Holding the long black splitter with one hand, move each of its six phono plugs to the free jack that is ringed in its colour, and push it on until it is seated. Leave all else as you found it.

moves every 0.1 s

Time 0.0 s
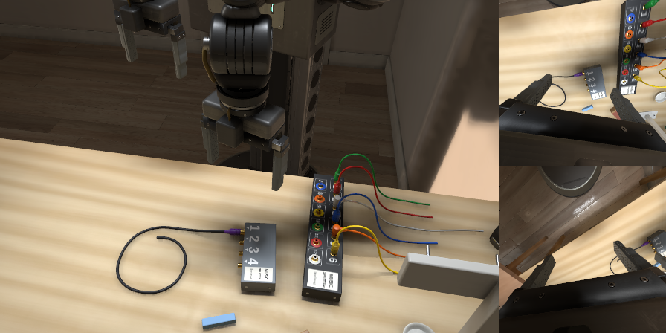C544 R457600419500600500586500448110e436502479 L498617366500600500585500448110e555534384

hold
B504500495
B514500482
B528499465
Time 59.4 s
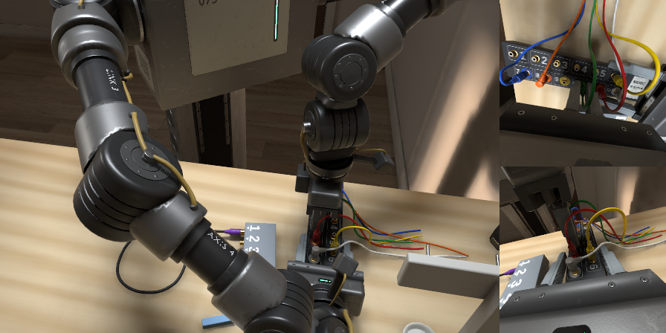C544 R532645353518524595598499481060e465590331 L530644361500600500481500402011e573543393

hold
hold
L500499500500500500510
L500499500500500500506
hold
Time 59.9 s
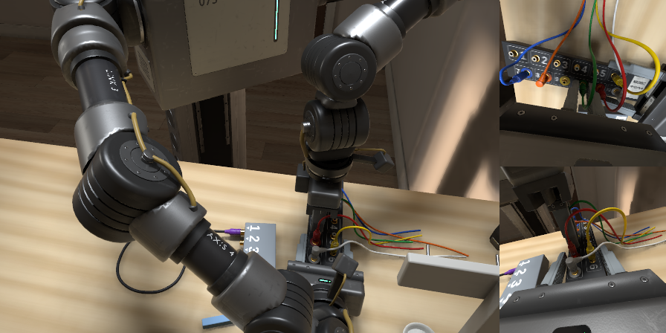C544 R532645353518524595598499481060e465590331 L530644361500600500481500402021e573542393

hold
hold
hold
L500493500
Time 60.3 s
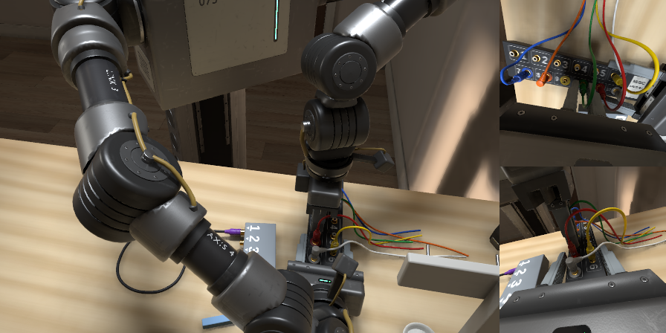C544 R532645353518524595598499481060e465590331 L530644361500600500481500402017e573542394

L499480500
L498464500500498500500
L498453500500495500500
L497451493500493500500e493468515
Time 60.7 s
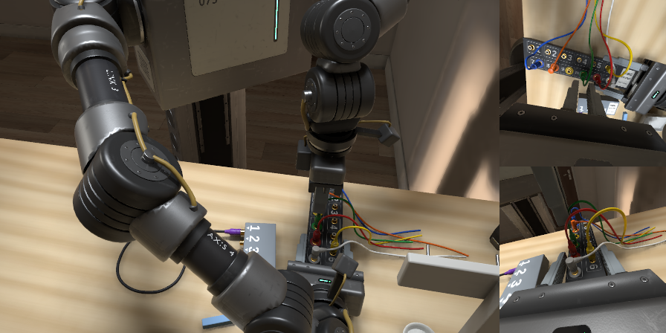C544 R532645353518524595598499481060e465590331 L529629361500600500485500401017e573535397

L496457480500492500500
L495473466500491500500
L495495456500491500500
L497520461500492500500
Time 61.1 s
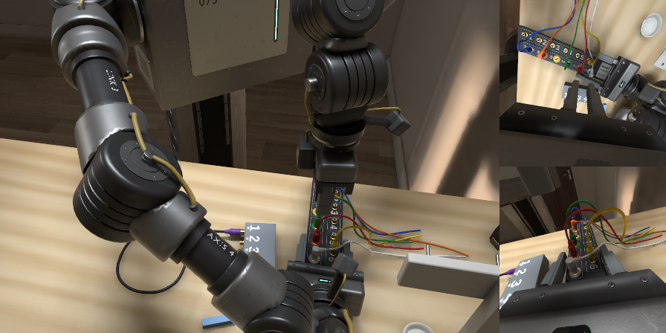C544 R532645353518524595598499481060e465590331 L527621348500600500497500400017e565530398

L499540476500492500500
L501549491500493500500
L501547499
L501537500
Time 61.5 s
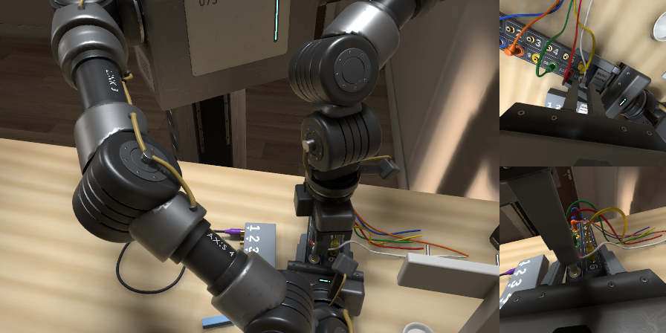C544 R532645353518524595598499481060e465590331 L527638344500600500504500400017e563543391

L500524501
L500512500
hold
hold
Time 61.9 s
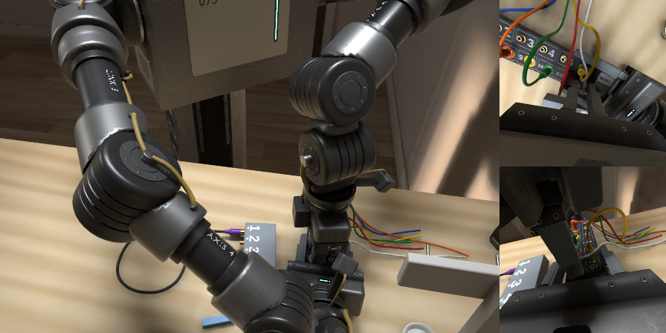C544 R532645353518524595598499481060e465590331 L527642345500600500504500400017e563547389

hold
L501501500500500500483
hold
hold
L500500500
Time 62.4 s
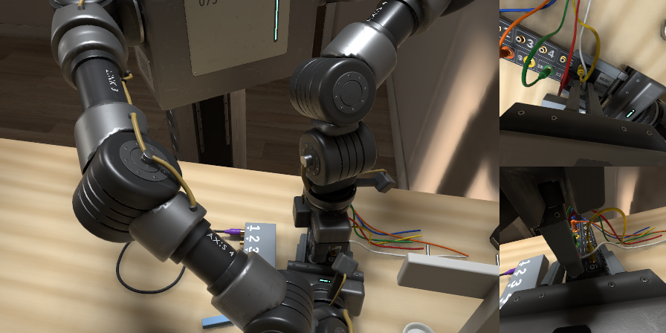C544 R532645353518524595598499481060e465590331 L527643344500600500504500400011e563547390

Le497496501
hold
hold
hold
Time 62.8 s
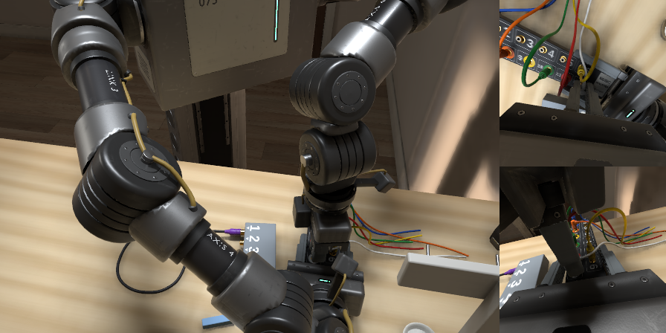C544 R532645353518524595598499481060e465590331 L527643344500600500504500400011e563546390

L500501500500511500500
L500502499500523500500
L500502499500534500500
L500503499500538500500e497500499
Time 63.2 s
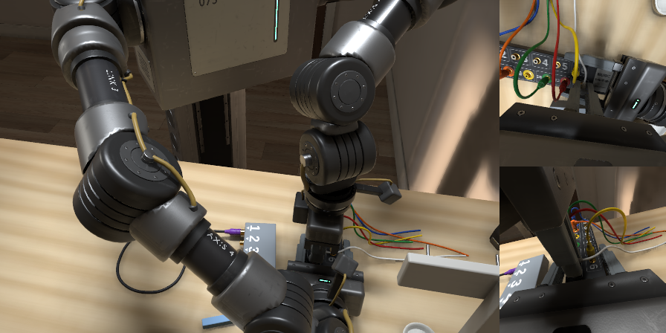C544 R532645353518524595598499481060e465590331 L527643344500600500473500404011e561545390

L500504499500537500500
L500505499500532500500e499504498
L500502499500520500500e500503499
L500499500
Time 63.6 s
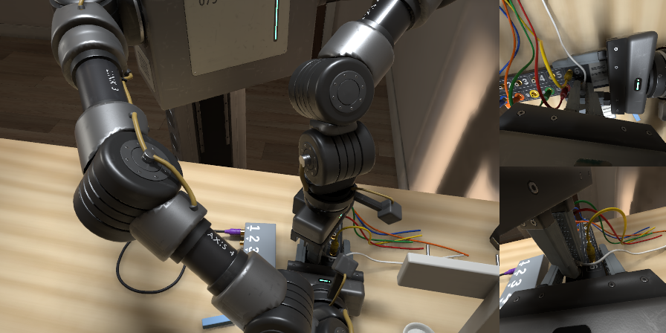C544 R532645353518524595598499481060e465590331 L527643344500600499441500419011e561545390

L500498500
hold
hold
L500498500501500500510
L500498500501500500506
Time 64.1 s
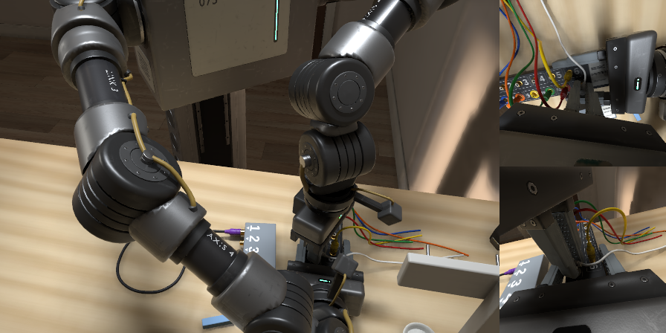C544 R532645353518524595598499481060e465590331 L527643344500600500441500419012e561545390

hold
hold
L500494500
L500483500
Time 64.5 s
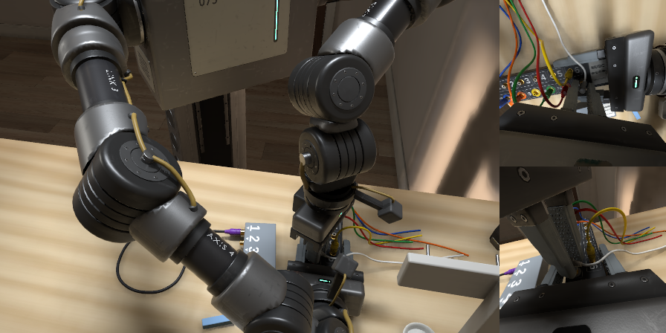C544 R532645353518524595598499481060e465590331 L527641344500600500441500419017e561544390

L500470500500497500500
L500461500500491500500
L503458500500486500500
R500504500 L509459502500484500500
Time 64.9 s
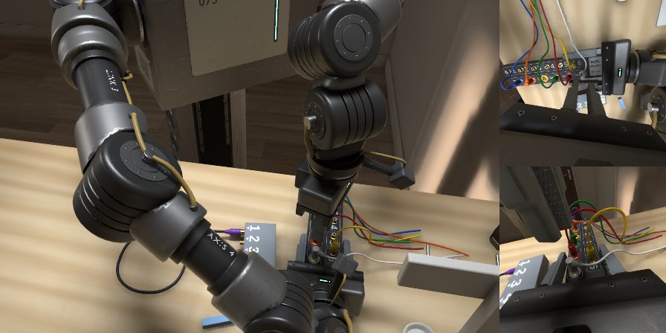C544 R532645353518524595598499481060e465590331 L528626344500600500451500413017e561536393

L516477503500483500500
R500505500 L519505503500483500500
L515531503501483500500
R500506500 L509543504501483500500
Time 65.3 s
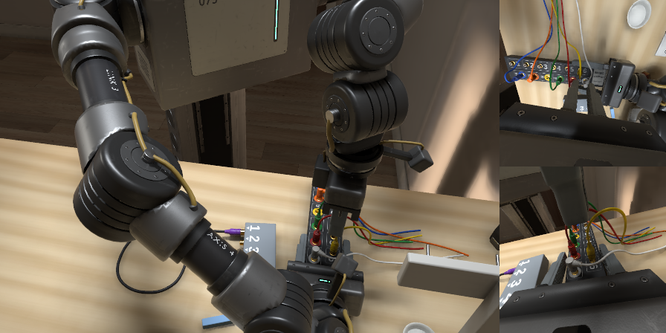C544 R532645353518524595598499481060e465590331 L534629346500600500473500404017e568537395

R500506500500500501500 L503543505500487500500
L501538505500493500500
L501529502
L501519500
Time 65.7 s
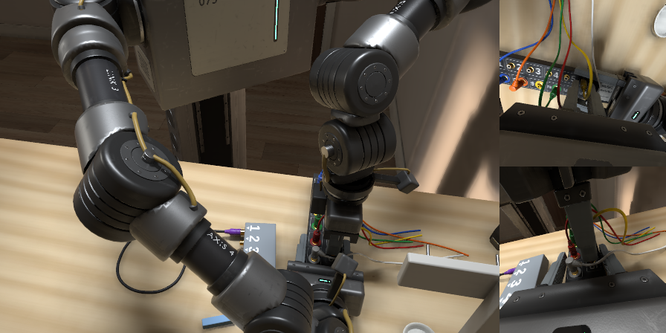C544 R532645353518524595598499481060e465590331 L534642348500600500482500402017e571547391

L500510499
hold
hold
L501501499500500500483
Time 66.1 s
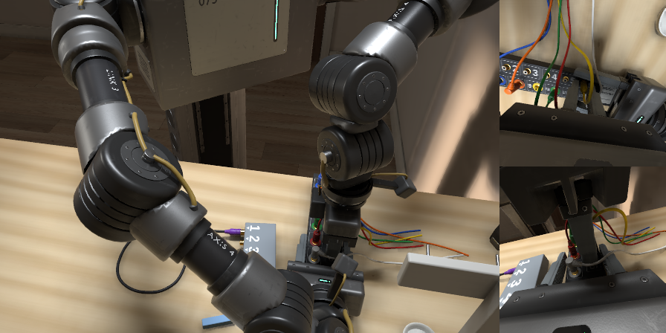C544 R532645353518524595598499481060e465590331 L534643348500600500481500402017e571549391

hold
hold
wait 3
L500498500
L500495500
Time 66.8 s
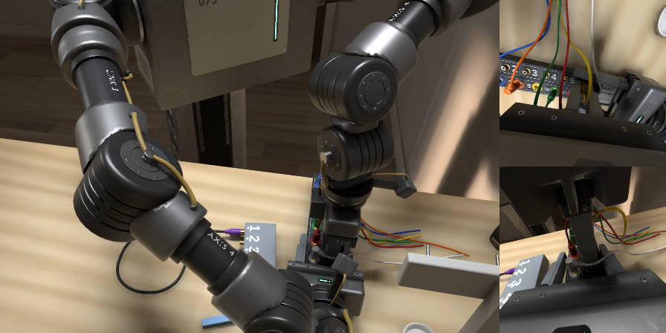C544 R532645353518524595598499481060e465590331 L534644347500600499481500402011e571549391

L500491500
L500488500
hold
hold
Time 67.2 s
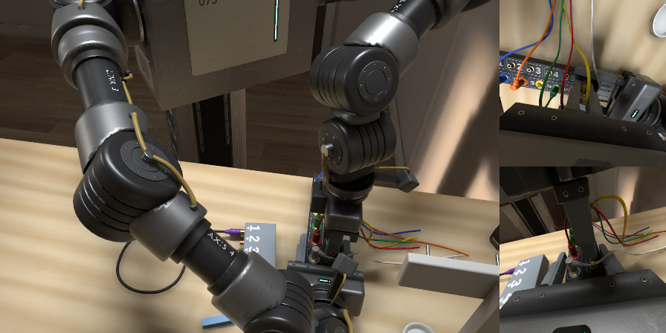C544 R532645353518524595598499481060e465590331 L534640348500600500481500402011e571547391

hold
hold
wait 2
L501501498
hold
